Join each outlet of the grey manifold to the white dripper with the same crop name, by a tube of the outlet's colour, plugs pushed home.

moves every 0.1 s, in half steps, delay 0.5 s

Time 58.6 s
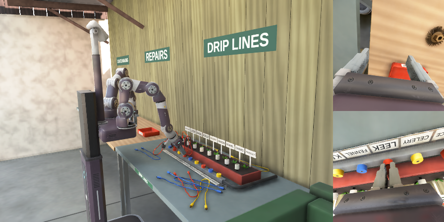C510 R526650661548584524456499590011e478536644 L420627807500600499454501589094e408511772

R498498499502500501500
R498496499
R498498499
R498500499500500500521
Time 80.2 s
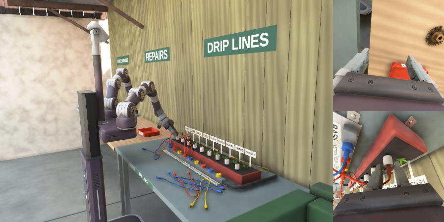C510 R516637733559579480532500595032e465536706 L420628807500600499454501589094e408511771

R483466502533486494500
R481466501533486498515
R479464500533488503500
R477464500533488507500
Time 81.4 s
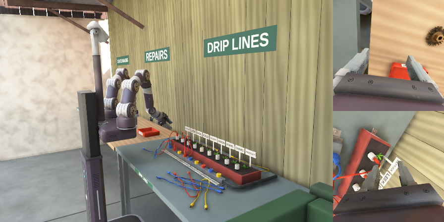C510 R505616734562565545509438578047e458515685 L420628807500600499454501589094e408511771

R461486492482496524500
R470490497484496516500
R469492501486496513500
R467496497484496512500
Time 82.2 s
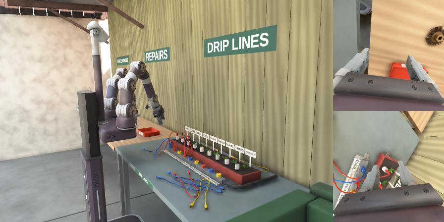C510 R488607732525586543527451583047e453501671 L420628807500600499454501589094e408511771

R449520489468494519500
R450524490470496520500
R452528491471500523500
R455532490473502526500
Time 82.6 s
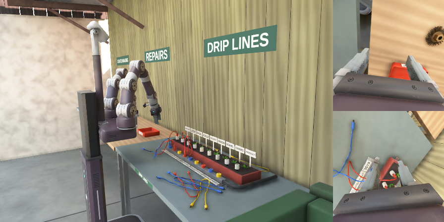C510 R479608731514595529528468591047e452500673 L420628807500600499454501589094e408511771

R459534491479504529500
R463536493484508532500
R466538495490512533500
R469540494495514534500
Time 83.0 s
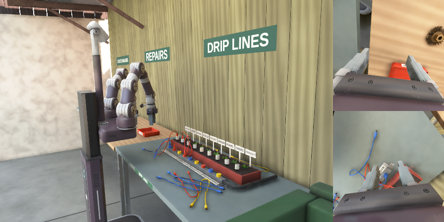C510 R468612729500600505527495596047e451504681 L420628807500600499454501589094e408511771

R473540494500518532500
R475540495504520530500
R479540497508520530500
R481540496512522528500
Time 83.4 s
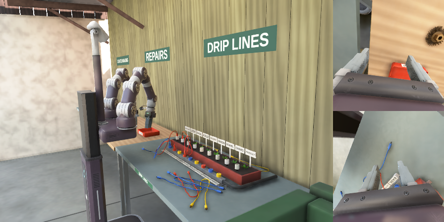C510 R458620727479597488529518594047e455512691 L420628807500600499454501589094e408511771

R485540498517524523500
R488540498520526521500
R490540497522526517500
R492542498524526514500
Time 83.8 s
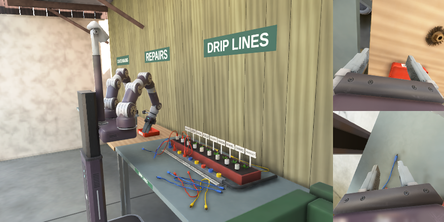C510 R452629727455589490535528590047e462522696 L420628807500600499454501589094e408511771

R492542498525528509500
R495542497526528508500
R498542496526528503500
R499542497526526499500
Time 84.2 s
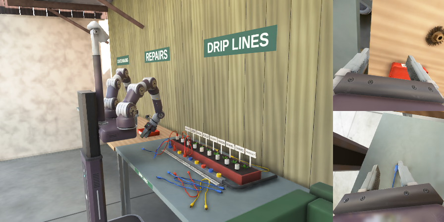C510 R449638727438578508545526586047e470531696 L420628807500600499454501589094e408511771

R500536496522522494500
R500526496516516496500
R500512496509508496500
R500504496
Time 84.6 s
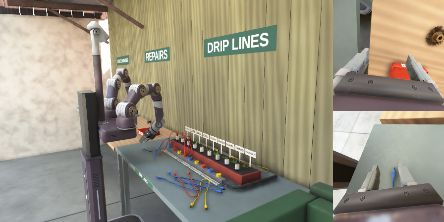C510 R447648727435568534559516579047e476541694 L420628807500600499454501589094e408511771

hold
hold
R499506497500504500478
R502516497500508500500
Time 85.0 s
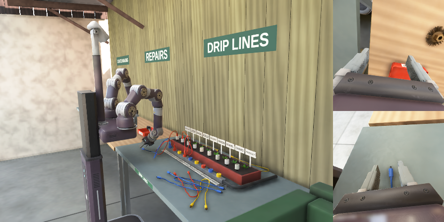C510 R447655727443561555571503570047e479551692 L420628807500600499454501589094e408511771

R502518497500510500500
R502516497500508500500
R500510496500506500500
hold
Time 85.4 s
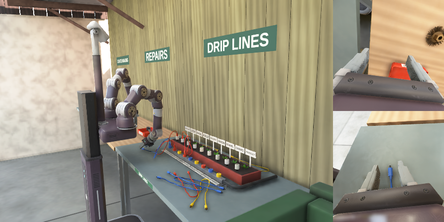C510 R447656727445562556572502569047e479552692 L420628807500600499454501589094e408511771

R502504497498500499475
hold
hold
hold
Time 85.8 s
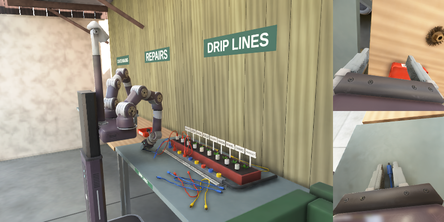C510 R448660727448561559576502565025e479556691 L420628807500600499454501589094e408511771

hold
hold
hold
hold
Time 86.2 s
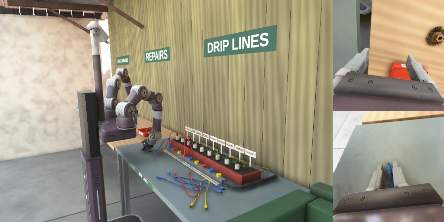C510 R448660727448561560577501564025e479556691 L420628807500600499454501589094e408511771

hold
hold
R495480493493494492500
R495452488490490481500
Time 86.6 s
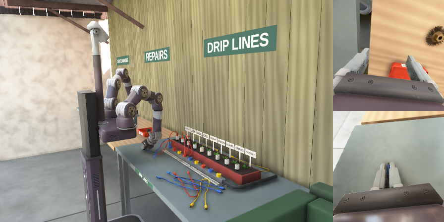C510 R448660727449561561577501564011e479556691 L420628807500600499454501589094e408511771

R497432485492486474500
R498426476490482473500
R502428469489482471500
R507432463489482471500
R515438458489482471500
R521444455489482471500
